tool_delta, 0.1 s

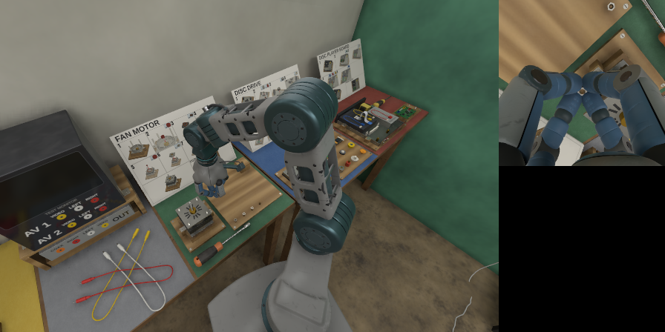R -122 625 441, 0 100 1, -77 0 -64, 6, tips 0 -12 157, 14 0 157, 0 13 157, -13 0 158. Base. Camera 1563, 0 75 66, 100 0 0

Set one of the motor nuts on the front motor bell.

R476541502499501501494t500503499i494500497m500493497r506500497
